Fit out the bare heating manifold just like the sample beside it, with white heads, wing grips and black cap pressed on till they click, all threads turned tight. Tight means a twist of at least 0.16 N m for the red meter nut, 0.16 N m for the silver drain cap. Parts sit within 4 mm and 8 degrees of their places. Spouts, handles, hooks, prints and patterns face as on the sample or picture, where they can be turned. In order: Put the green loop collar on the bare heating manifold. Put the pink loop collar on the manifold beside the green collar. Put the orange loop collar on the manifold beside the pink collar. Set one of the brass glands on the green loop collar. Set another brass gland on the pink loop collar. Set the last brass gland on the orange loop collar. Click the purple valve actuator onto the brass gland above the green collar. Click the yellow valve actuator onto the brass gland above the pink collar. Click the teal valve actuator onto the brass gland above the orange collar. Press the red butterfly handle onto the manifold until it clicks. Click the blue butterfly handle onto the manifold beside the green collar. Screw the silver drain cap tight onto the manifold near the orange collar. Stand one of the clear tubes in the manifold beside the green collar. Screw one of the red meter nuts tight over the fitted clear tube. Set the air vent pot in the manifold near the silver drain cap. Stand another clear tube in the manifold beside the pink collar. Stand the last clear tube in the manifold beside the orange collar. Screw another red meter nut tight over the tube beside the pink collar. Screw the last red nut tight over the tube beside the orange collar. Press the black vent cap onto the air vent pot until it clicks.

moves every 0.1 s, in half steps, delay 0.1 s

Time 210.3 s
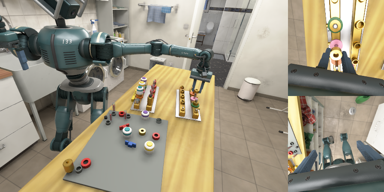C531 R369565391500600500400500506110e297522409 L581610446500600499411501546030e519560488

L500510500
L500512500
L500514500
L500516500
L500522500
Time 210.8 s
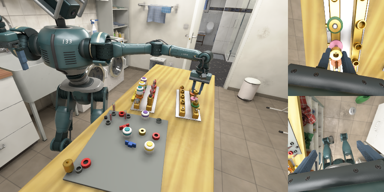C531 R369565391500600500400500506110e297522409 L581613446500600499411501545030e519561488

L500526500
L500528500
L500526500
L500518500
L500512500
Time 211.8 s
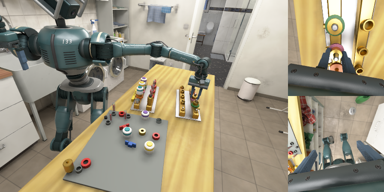C531 R369565391500600500400500506110e297522409 L581621446500600499411501545030e519562488

hold
hold
hold
hold
L500486500
L500472500
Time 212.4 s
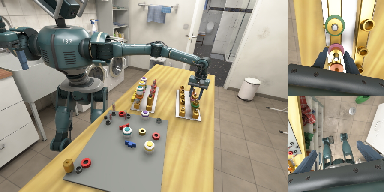C531 R369565391500600500400500506110e297522409 L581621446500600499411501545043e519562488

L500456500e500496500
L495448497
L483452484
L464464469
L442478448
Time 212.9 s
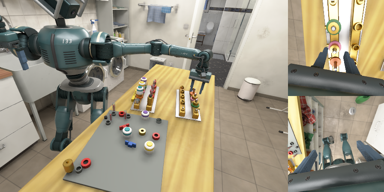C531 R369565391500600500400500506110e297522409 L579609444500600498411501545043e518560489

L424486436
L415494428501500502500e499504504
L413498427e503506495
L414502425e506506486
L414506425e509502479
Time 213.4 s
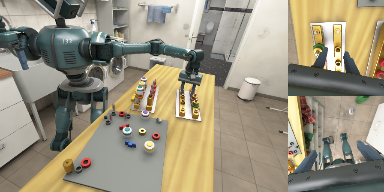C531 R369565391500600500400500506110e297522409 L558607427500600499411501546043e518560490

L414508425e511502472
L412510425e513500465
L413512427e513500459
L413514427e515498452
L415516426e513498444
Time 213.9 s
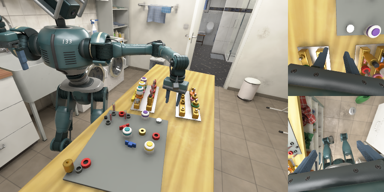C531 R369565391500600500400500506110e297522409 L536609408500600499411500545043e520560482

L415516426e512500438
L415518428
L415522428
L418528430
L424532436
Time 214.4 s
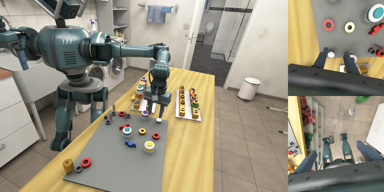C531 R369565391500600500400500506110e297522409 L513614389500600499411500546043e523560465

L438534449
L456536463
L478532479
L492526492
hold
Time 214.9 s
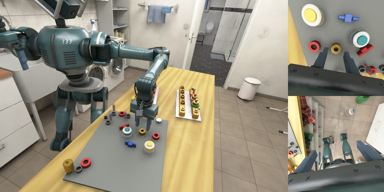C531 R369565391500600500400500506110e297522409 L501623378499600499411500545043e522561450

L501504502
hold
L500500500
hold
L500506500
L501514502
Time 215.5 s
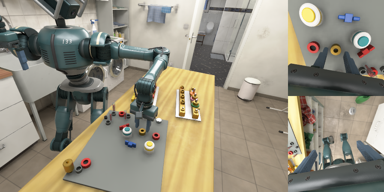C531 R369565391500600500400500506110e297522409 L501624378499600499411500545043e522561450

L501524502
L500528500
L500524500
L502516499
L502508499
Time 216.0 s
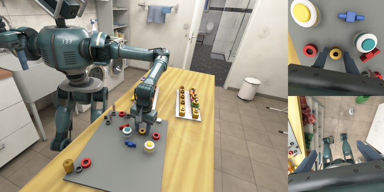C531 R369565391500600500400500506110e297522409 L501630378499600499411500545043e522562449

hold
hold
L501500502500500500460
L501500502500500500460
L500500500500500500460
L500500500500500500467
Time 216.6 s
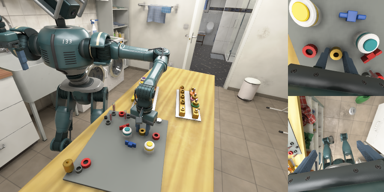C531 R369565391500600500400500506110e297522409 L501630379499600499411500545033e522562449

hold
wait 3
L500486500
L500472500
L500458500
L505452505
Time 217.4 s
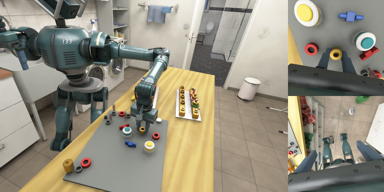C531 R369565391500600500400500506110e297522409 L501627379499600499411500545031e522562450

L523452523
L544458544
L562466564
Re500498500 L573470573e499500585
L578474578
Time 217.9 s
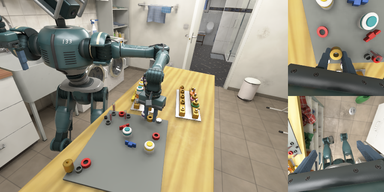C531 R369565391500600500400500506110e297522409 L511616389499600499411500546031e523560461

L578478578
L579482580
L579482580
L581482581e485502565
L581484579e481506557
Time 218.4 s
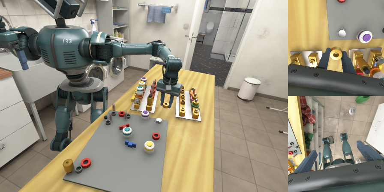C531 R369565391500600500400500506110e297522409 L532611410499600499411500546031e521560482

L579486580e483504549
L579488580e483500542
L579490580e485498535
L579490580e487498529
L579490580e490498522
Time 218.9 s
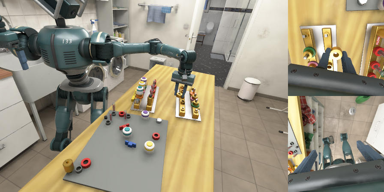C531 R369565391500600500400500506110e297522409 L553608431499600499411500546031e516560494

L581492579e494496514
L581494581e498498507
L579496581
L575498574
L569500568
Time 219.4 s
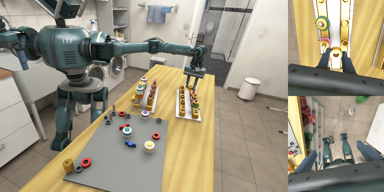C531 R369565391500600500400500506110e297522409 L574606452499600499411500545031e515560497

L555506553
L538510537
L520516519
L508518506
L502512499
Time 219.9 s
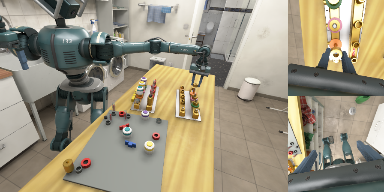C531 R369565391500600500400500506110e297522409 L584609463500600499411500546031e516559494

hold
hold
L500502500
L500506500
L500510500
L500512500
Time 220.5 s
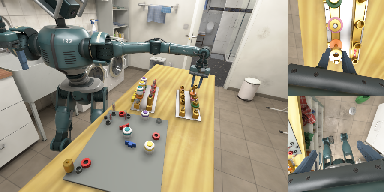C531 R369565391500600500400500506110e297522409 L584611463500600499411500546031e516559493

L500514500
L500516500
L500522500e498514501
L500526500
L500528500
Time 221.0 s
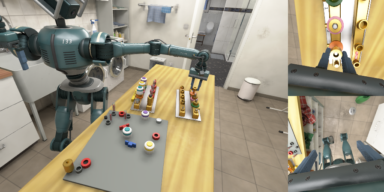C531 R369565391500600500400500506110e297522409 L584616462500600499411500546031e516561494

L500526500
L500520500
L499512498
hold
L500500500
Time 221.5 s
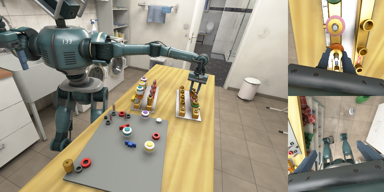C531 R369565391500600500400500506110e297522409 L584621462500600499411500545031e516563493

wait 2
L500500500499500498512
hold
L500500500500500500500
hold
L500500500
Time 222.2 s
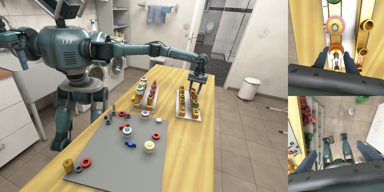C531 R369565391500600500400500506110e297522409 L585621462500600499411501546043e516563494

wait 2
L500488500
L500474500
L500456500
L498446499
L484448488500496500500e498488509
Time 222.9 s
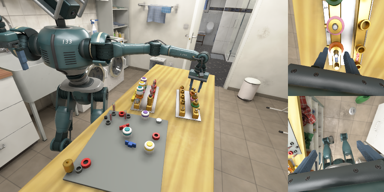C531 R369565391500600500400500506110e297522409 L585616462500600499411501546043e516561494

L466456476500492500508
L445462461500490500500
L430466449500490500500
L417470440501490502500e486502525
L414474437501490502500e488500518
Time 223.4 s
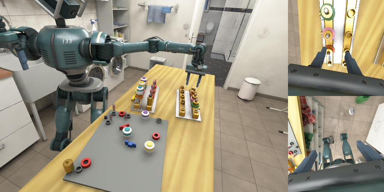C531 R369565391500600500400500506110e297522409 L574604455501600499408501540051e514558499

L414480437499490502500e491478513
L412484438499490502500
L409486436499490502500
L411490434500490500500
L411494434500488500500
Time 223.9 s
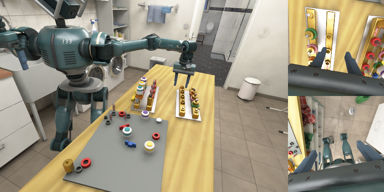C531 R369565391500600500400500506110e297522409 L551599439500600499405501531051e512555502

L411496434499488502500e515504473
L409498436499490502500e517508470
L411504436501490502500e519504465
L412510438500490500500e520498455
L414514437500490500500e522500452
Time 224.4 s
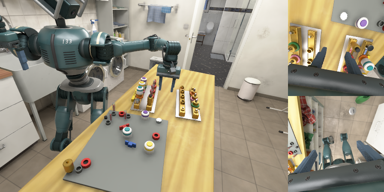C531 R369565391500600500400500506110e297522409 L528598422500600499402500522051e516555495

L417524442498490501500e520506446
L427532448499490502500
L443540460501488502500
L459546472500488500500
L477554484500490500500
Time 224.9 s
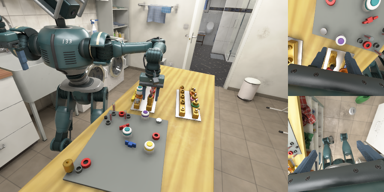C531 R369565391500600500400500506110e297522409 L508605408500600499401500513051e520556482

L490556494500490500500
L498544499
L500528500
L500512500498498501500
hold
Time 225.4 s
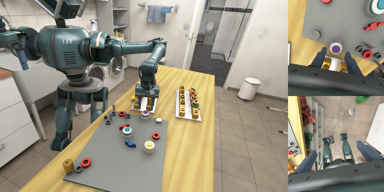C531 R369565391500600500400500506110e297522409 L505616406500600499400500506051e521555478

L500500500500500500500
hold
hold
L500506500
L501514502
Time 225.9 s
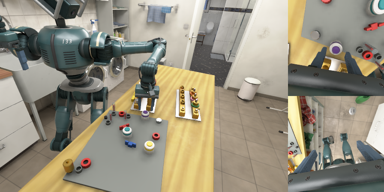C531 R369565391500600500400500506110e297522409 L505617406500600499400500505051e521555479

L501524502
L500532500
L500536500
L500532500
L501524502
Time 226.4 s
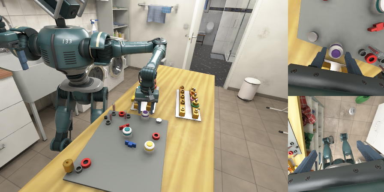C531 R369565391500600500400500506110e297522409 L505623406500600499400500506051e521555478

L500514500
hold
hold
L500500500500500500460
L500500500500500500460
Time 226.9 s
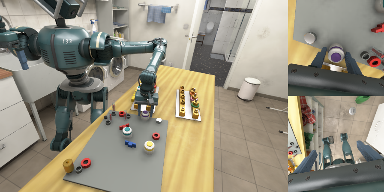C531 R369565391500600500400500506110e297522409 L505627406500600499400500506051e522555477

L500500500500500500460
L500500500500500500460
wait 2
L500488500
L500470500e499504511
L499442498e499508511
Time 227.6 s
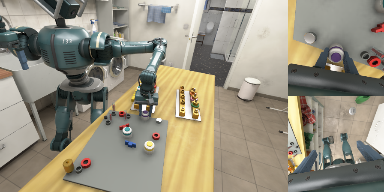C531 R369565391500600500400500506110e297522409 L505626406500600499400500506039e522555477

L499418498
L501402498500498500500
L502398501500496500500
L509404502501488502500
L518414505501480502500
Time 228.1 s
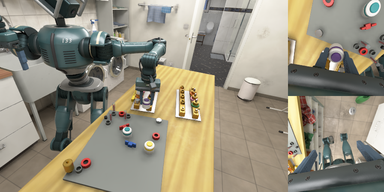C531 R369565391500600500400500506110e297522409 L505605406500600499400500504039e521556479

L534428509502476499500
L546438514502476499500
L562452520500476500500e491472521
L576464526500476500500e485450535
L590478531500474500500e482448538
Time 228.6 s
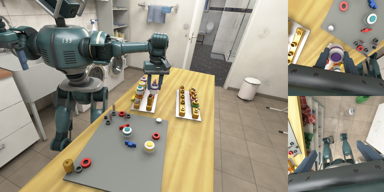C531 R369565391500600500400500506110e297522409 L515587409499600499401499484039e521553481

L599488532499474498500e484462532
L605504535499476498500e490480522
L606516536499476498500e495494512
L603526535500476500500
L603532535501476498500
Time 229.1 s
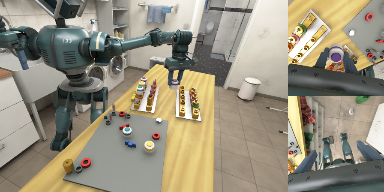C531 R369565391500600500400500506110e297522409 L540585418499600499407499463039e517545488

L601538534501476498500
L599544534499476498500
L595550533499476498500
L585552530501476498500e513520471
L569548522502476499500
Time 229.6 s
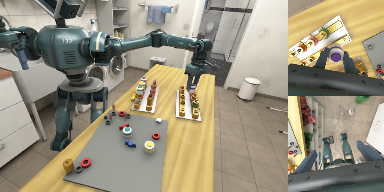C531 R369565391500600500400500506110e297522409 L566595427500600498418499443039e519546484

L550544515500478500500
L527536507499484498500
L509526502499490498500
L500514500
hold
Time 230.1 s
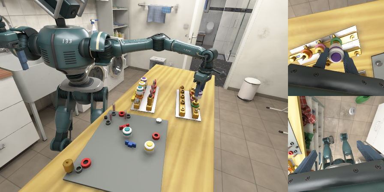C531 R369565391500600500400500506110e297522409 L578605430500600498429499430039e521550479

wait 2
L499500498
L499504498
L499510498
L499512498
L500512500
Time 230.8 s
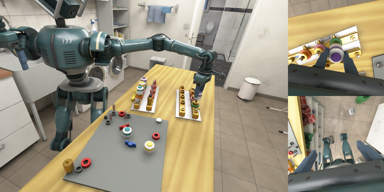C531 R369565391500600500400500506110e297522409 L578607430500600498429499430039e521550479

L498510501
L498510501
L500510500
L502510499
L500512500
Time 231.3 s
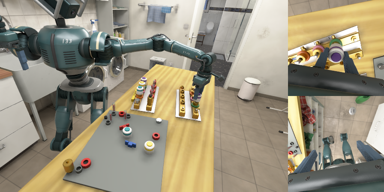C531 R369565391500600500400500506110e297522409 L577610430500600498429499430039e521550479

L500512500
L500510500
L500510500
L500510500
L500516500
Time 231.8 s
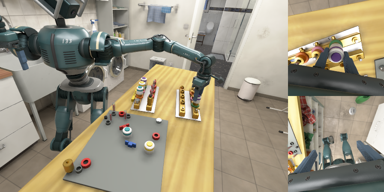C531 R369565391500600500400500506110e297522409 L577613430500600498429499430039e521551479

L500520500
L500524500
L500530500
L499532498
L499538498
